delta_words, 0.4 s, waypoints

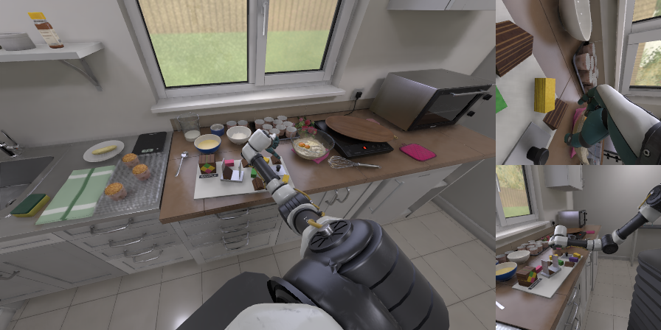R 148 544 670, 64 76 9, -14 0 99, 45, tips 15 6 125, 15 87 126, 6 43 74, -10 40 66, -21 39 59. Base. Head -40 43. Camera 1527, 0 69 72, 100 0 0

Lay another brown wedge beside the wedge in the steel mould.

R right 2 down 40 near 1 cw 1 close 1t500500500i500500500m500500499r500500500l500500500 B500500500
